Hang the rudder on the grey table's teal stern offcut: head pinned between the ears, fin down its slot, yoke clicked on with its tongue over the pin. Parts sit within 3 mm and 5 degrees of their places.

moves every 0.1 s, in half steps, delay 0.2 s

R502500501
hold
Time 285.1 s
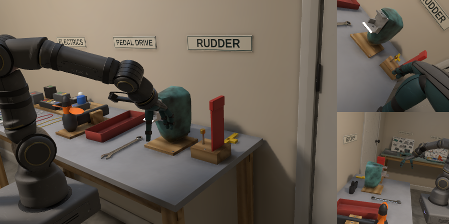C518 R486590471500600500560500580080t513490603i520589604m505590605e397524452

Ri501500500
Rm501500500
Ri502500500m502500500
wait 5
B503505496
B509516486
B516528475
B519534470
B517530474
B510518484
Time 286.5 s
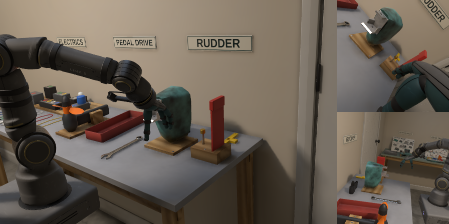C518 R484590474500600500563500577080t513490603i520589604m505590605e393524462

hold
hold
hold
hold
hold
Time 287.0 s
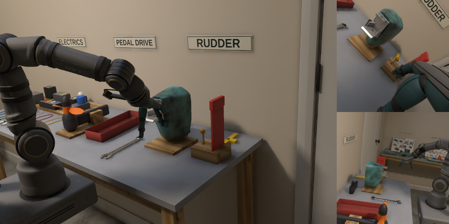C518 R482590477500600500566500575080t513490603i520589604m505590605e391524466

hold
R502482524498500499500t500501500i500497501m500499500
R503462550497500497500t500506501i500491501m500493500
R504440581494500493500t500511501i500486501m500488500
R505428596495500492500t500515501i500488500m500488500
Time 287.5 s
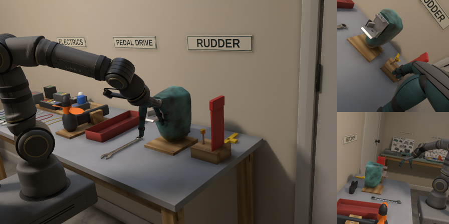C518 R482587481501600499566500575080t513492604i520585605m505587605e390524466

R507422607493500491500t500513500i500490500m500488500
R505422613493500491500t500510500i500496500m500489500
R506430617493500491500t500505500i500496500m500495500
R506440622493500491500t500502500i500500499m500500499
R507452626493500491500t500512499i500494500m500495499
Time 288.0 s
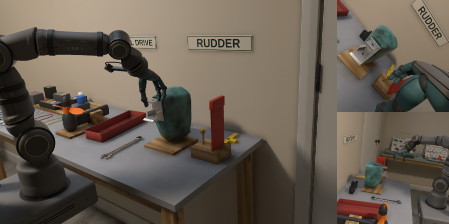C518 R483571504507599493566500575048t513509605i520571606m505570605e388524467

R507462631495500492500t500501500i500498500m500498500
R507474632495502492500t501511499i500493500m500493500
R508486635495500492500t500496500i500501500m500501501
R507498637493500491500
R507510637493500491500
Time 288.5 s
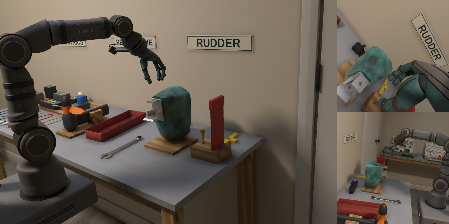C518 R484563532514598487567500574035t513517604i520565605m505565605e397524475

R507526632493500491500m500501500
R506540628493500491500t500498500
R506556622493500491500
R506568617493500491500
R505582608493500491500
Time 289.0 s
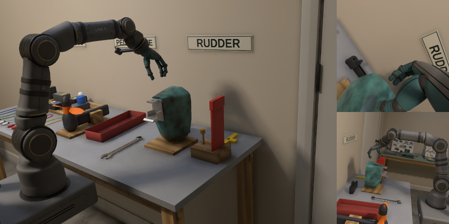C518 R485569561520596481567501574044t513511604i520568605m505568606e410527489

R506590600493500489500
R506596594495500490500
R505600589495500492500
R505600585495500492500
R505598579493500491500
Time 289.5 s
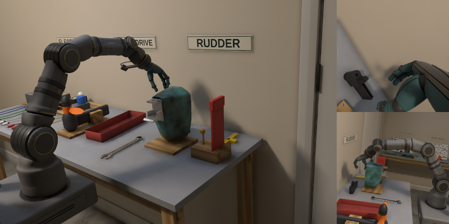C518 R486589584526593476567500574045t513511604i520568605m505568606e417538507

R510586555495500492500
R513572528496500494500
R511544506
hold
hold
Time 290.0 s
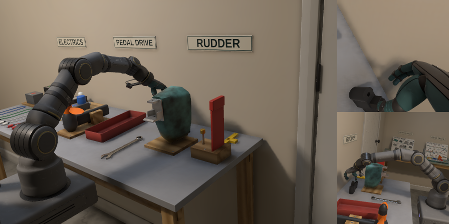C518 R488607595531591472568500574045t513511604i520568605m505568606e420550519

hold
hold
hold
R503498499
R503498497
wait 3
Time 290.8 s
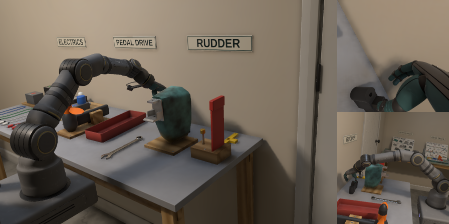C518 R488607595531591472567500574045t513511604i520568605m505568606e420550519

R508518490
R515536482498498499500t500501500
R522554476t500506500i500497500m500497499
R524560477t500501500i500499500m500499500
R523560479m500499500
R520556480t500502500i500497500m500498500
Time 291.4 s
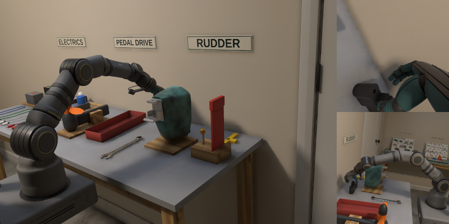C518 R491614592532590471567500574041t513513604i520567605m505567605e421550519

R516544485t500505500i500495500m500495500
R511534487i500495500m500495500
R507518492t500504500i500495500m500495500
R504508495t500504500i500495500m500495500
Rt500504500i500495500m500495500
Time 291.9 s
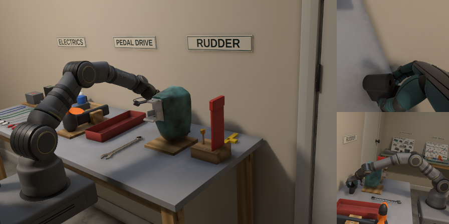C518 R495624588531590471567500574032t513517604i520562605m505562605e423553520

Rt500504500i500497500m500495500
Rt500503499m500498499
Rt501514497i499493498m500495498
Rt502524493i499488497m500490496
Rt503526491i499487496m500489496
Rt503527490i498486495m499487495
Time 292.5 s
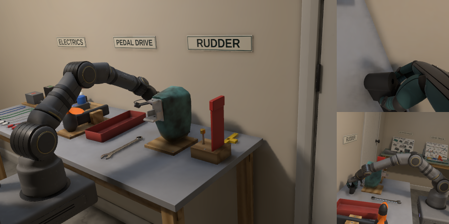C518 R495625588532590471567500574024t513520604i520557605m505557605e423553520

hold
Ri498486496
hold
hold
R500472500
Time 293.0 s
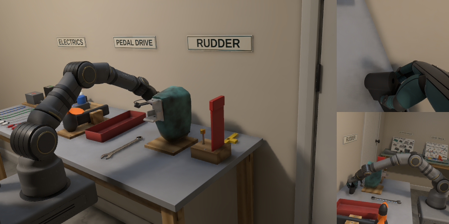C518 R495625588532590471567500574023t513521604i520557605m505557605e423553520

R497448501
R486434510501496498500
R465444519500492500500
R433458533500488500500
R405466537500488500500
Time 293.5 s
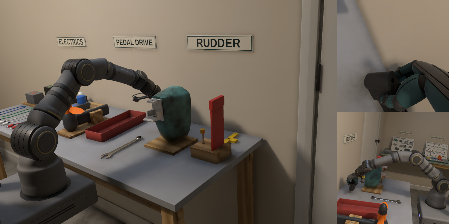C518 R492616590533590472565500576023t513522604i520557606m505557605e421549518

R387468522500498500500
R384462496500510500500
R399458456500528500500
R416456426500544500500
R439456401500556500500
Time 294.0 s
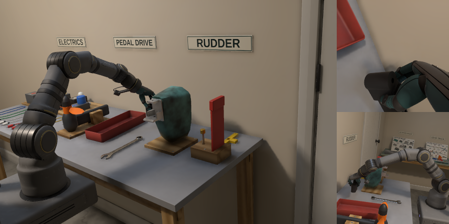C518 R469608592532590472566500575023t513522604i520557606m505557605e409541515

R454458387499564502500
R465460381499566502500
R468462378499566502500
R470462378500566500500
R471460376498566499500
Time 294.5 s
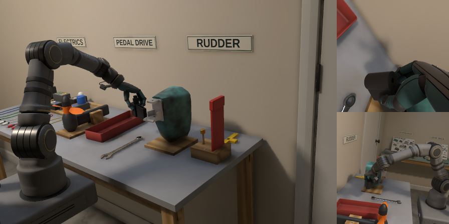C518 R458600568516591461593500538023t513521604i520557606m505557605e401531504

R471460376497568501500
R473462377497568501500t501526490i498485495
R479464377499568502500
R493468376497568501500
R520476377497570501500
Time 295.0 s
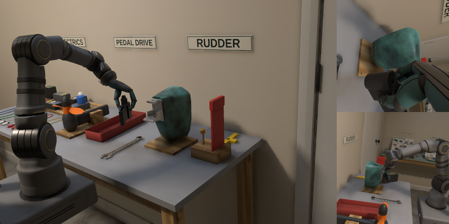C518 R451592541495591458599500489023t513521604i520557605m505557605e399526490

R544486382497570501500
R561494399500564500500
R568500421500556500500
R564500460498538499500
R556502493497524501500
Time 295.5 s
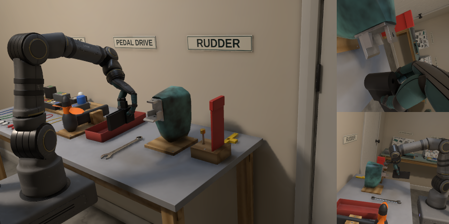C518 R459588517476591466582500443023t512521604i520557605m505557605e401525486

R537500509
hold
hold
hold
R512500513501498496500
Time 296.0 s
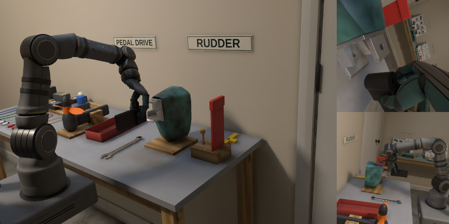C518 R466589517472590468575500434023t512521604i520557605m505557605e405527492

R524502526
R534504536503500497500
R534506536
R531504533
R528502529
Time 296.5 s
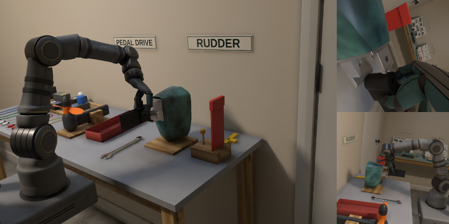C518 R471590522473591469575500434023t512521604i520557605m505557605e407530498

R526500529
R524498526
R517498517
hold
hold
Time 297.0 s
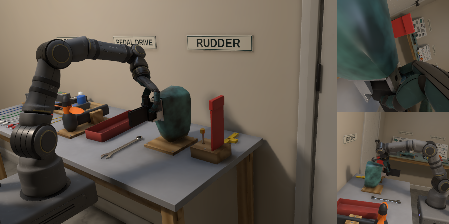C518 R476590528473591469575500434023t512521604i520557605m505557605e411534504

hold
R500500500t502520494i499489497m500490497
R500502500t501507498i500496499m500496499
Rt500499500i500501500m500501500
Rt500499500
Rt500499500i500502500m500502500
Rt500499500i500503500m500503500
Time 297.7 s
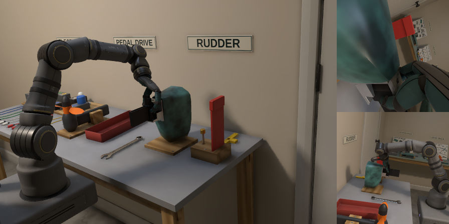C518 R476590528473591469575500434026t512519604i520558605m505558605e411534504

Rt500495500i500506500m500506500
Rt500492500i500507500m500507500
Rt501494500
hold
R504494501
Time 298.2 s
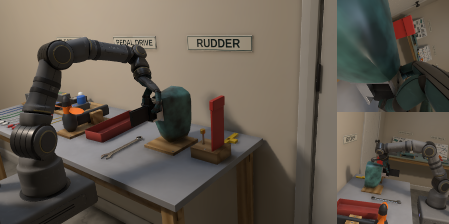C518 R476590528473591469575500434041t512512604i520566605m505566605e411534504

R510474508
R517446517
R529418526500496500500
R539406527501492498500t500504500i500497500m500497500
R555420514506478496500t500506500i500495500m500495500
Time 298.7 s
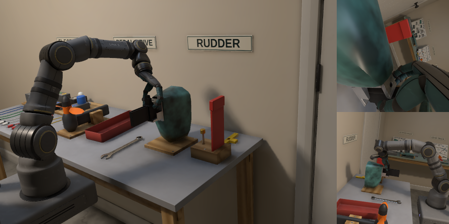C518 R478582531474591469576500435042t513512604i520567605m505567605e413535506

R566444495509464493500i500495500
R577474477514450492500i500498500m500498500
R583498467516440491500t501512498i499494499m500495499
R583518465520434492500t500502500i500498500m500499500
R580532463522432493500t500510498i500494499m500494499
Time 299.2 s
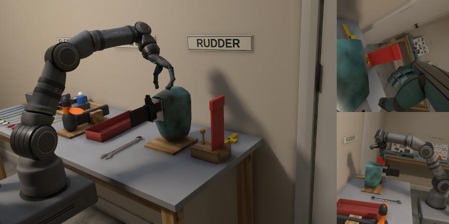C518 R493571530486594470591500458029t513519604i520561605m505561605e415534502

R574546466523432496500t499495500i501502500m500501500
R569560468524432498500t499495500
R566572471523432500500t500494501
R564578470523434502500t500497501
R560580471522434504500
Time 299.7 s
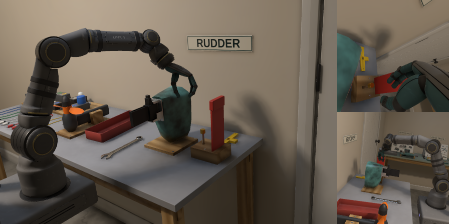C518 R510582523500599483600501509028t513519604i520560605m505560605e415529490

R555580473522438504500
R542570479519446505500
R524558487516458504500
R510536495509474503500
hold
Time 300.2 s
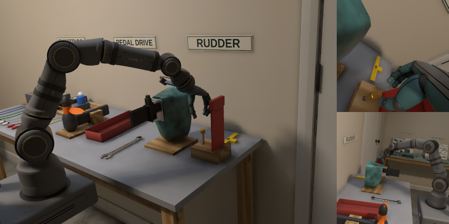C518 R521598519501600498586501551030t513518605i520561605m505561605e426533484

hold
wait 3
R499502502
hold
hold
hold
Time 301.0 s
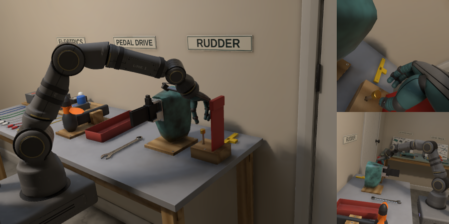C518 R521600519500600500583500556030t513518605i520561605m505561605e428533482

R500516500
R499532502t500503500i500498500m500498500
R499542502502500501500i499499500m500499500
R499540502t501508499i499497500m500497500
R500534500t500504500i500496500m500496500
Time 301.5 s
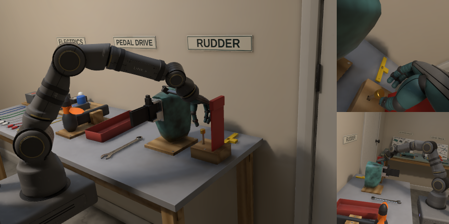C518 R521605519500600500583500556027t513520605i520559605m505560605e429534482

R500528500t500504500
R500518500t499503500i500496500m501496500
Rt500503500i500496500m501496500
Rt500504500i500496500m500496500
Ri500496500m500496500
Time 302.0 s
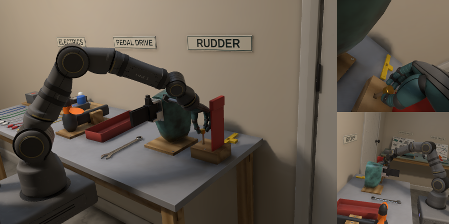C518 R521611519500600500583500555016t513526604i520554605m506554605e430535482

Rt500499500i500496500m500501500
Rt500503499i500499500m500499500
Rt501510497i499498499m500496498
Rt501515495i499496498m499494497
Rt501510497m499495498
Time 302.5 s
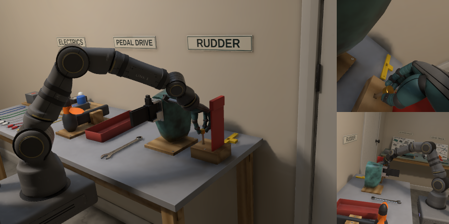C518 R521611519500600500583500556013t513527604i520552605m506553605e430535482

Rt501510497
hold
Rm500495498
Ri499495498
Rt500510497m500494498
Rt500511497
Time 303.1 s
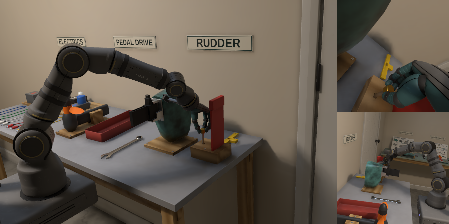C518 R521611519500600500583500556011t513528604i520552605m505552605e430535482

R500494500i499494499
R500470500
R500438500t501512496
R497404501500504500500i499494498
R490382503500510500500
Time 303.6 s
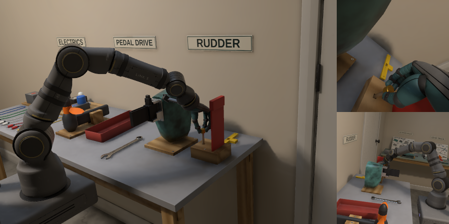C518 R521608519500600500583500556011t513528604i520551605m505552605e429534482

R470376512500526500500t501513495m500493497
R449382517500542500500
R429392525498558499500i499493498
R419398528498566499500
R415400528500572500500
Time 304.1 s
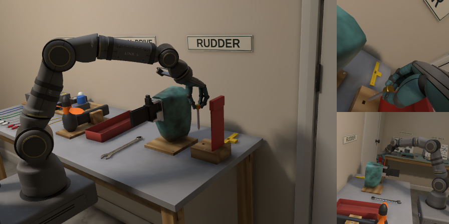C518 R515583521500600501592500540010t513529604i520551605m505552605e416528483

R415400528500574500500
R415404528500574500500
R414414530497572501500
R412440531499568502500
R412472531499562502500
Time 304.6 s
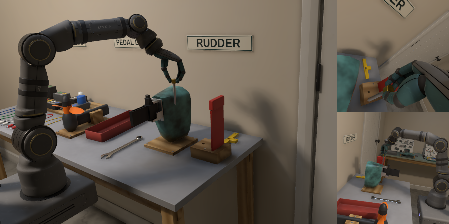C518 R496561527501600500599499487010t513529604i520551605m505552605e405525483

R429506525499552502500
R453528517497542501500
R478528509497526501500
hold
hold
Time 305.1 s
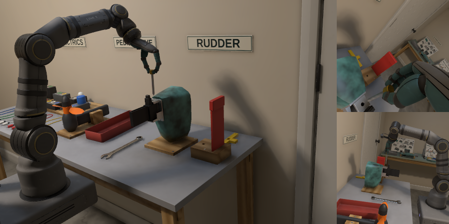C518 R480558532501600500585499448010t513529604i520551605m505552605e405526487

hold
hold
R499506502501500498500
R497512501502500494500
R497518501
R500518500
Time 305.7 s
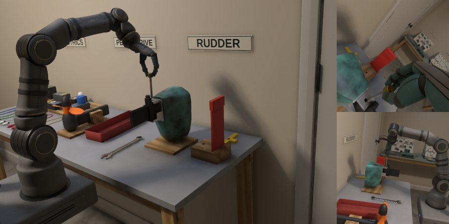C518 R479560533501600500584499445010t513529604i520551605m505552605e404526486

hold
hold
hold
hold
hold
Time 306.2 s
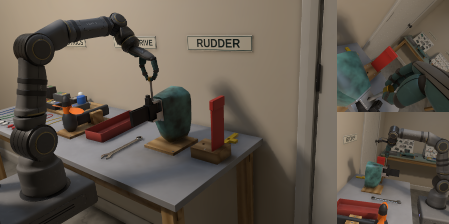C518 R479563533503600500584498445010t513529604i520551605m505552605e404525485

Rt500512496i498493497
R503500499
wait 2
R502512501499500497500
R502528501
R502548501499500497500
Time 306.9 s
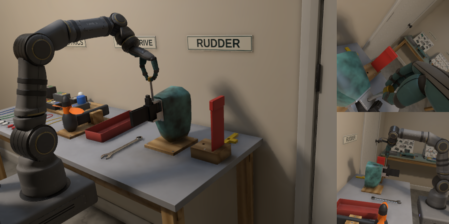C518 R479563533503600500584497445010t512528604i520551605m505552605e404525485

R502560501
R503560499
R501556498
R501548498
R500540500
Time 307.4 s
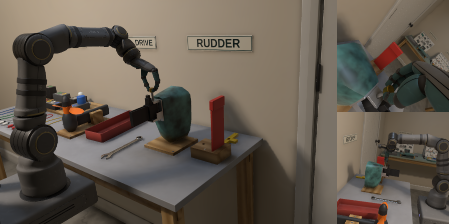C518 R479575533504600500584496445010t512528604i520551605m505552605e403525485

R502526501
hold
hold
hold
Rt501509497i499495498m500495498
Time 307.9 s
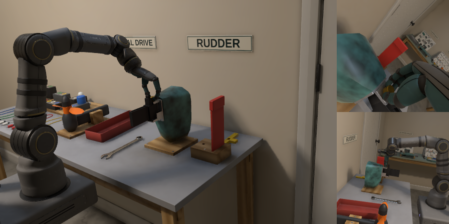C518 R479581533504600500584496445011t512528604i520551605m505552605e404525486

R503500499t500503499i500498499m500498499
Rt500499500i500501500m500501500
Rt500499500i500501500
Rt500499500i500502500m500502500
Rt500498500i500503500m500503500
R500502500t500497500i500504500m500504500
Rt500497500
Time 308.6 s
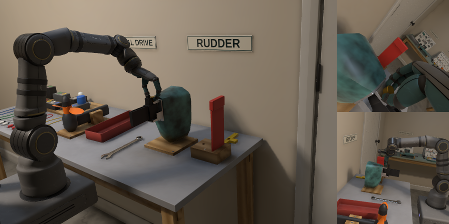C518 R480581533505600500584496445016t512525604i520553605m505555605e404525486

R500492500t500497500i500501500m500501500
R500466500i500501500
R505446498t500495500i500504500m500504500
R519442490501502498500t501494500i500506500m500505500
R540452478503504499500
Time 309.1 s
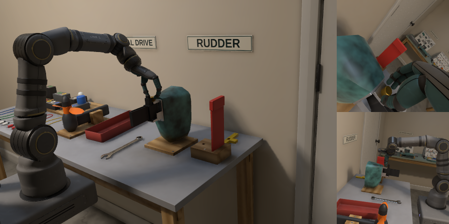C518 R479576533505600500584496445023t512521604i520557605m505558605e403525485

R569468464505504498500
R591480450507506498500
R606486443508506496500
R611486441508508496500
R611486441508508495500
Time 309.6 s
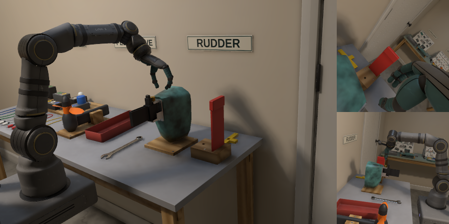C518 R494569525506600503581497442033t513517604i520562605m505562605e408526487

R612486439508508495500
R612486439508508495500
R609488442508508496500
R600490448508506496500
R584500458506506496500
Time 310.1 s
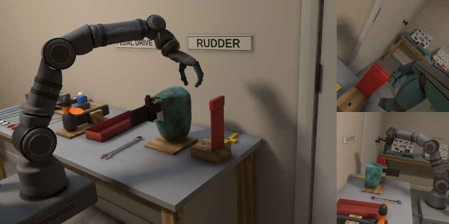C518 R519566512509599509578499437033t513517604i520562605m505562605e422532491

R559518473506506496500
R535528487504504495500
R516522497503502497500
hold
hold
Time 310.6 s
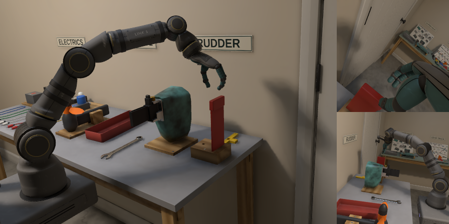C518 R532569506511599512575500434033t513517604i520562605m505562605e432538492

hold
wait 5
R501522503
R502542505t500503500i500499500m500497500
R504558508t500504500i500497500m500496500e499498497
R506556507t500505500m500495500
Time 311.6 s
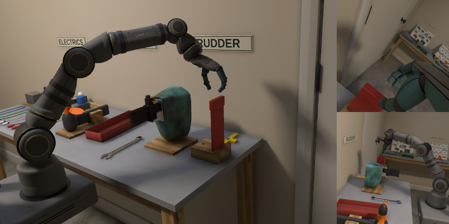C518 R532572507511599513575500434032t513517604i520562605m505561605e431538492

R506548507i500496500m500495500
R505536504t500503500m500495500
R503522503t500503500i500497500m500495500
Rt500503500i500497500m500495500
Rt500503500i500497500m500495500
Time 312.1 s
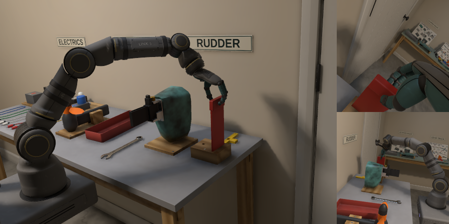C518 R533582508511599513575500434020t513523604i520557605m505554605e432539492

Rt500503500i500497500m500495500
Rt500499501i500497501m501500500
Rt500499500i500497500
Ri500495500
Ri500495500
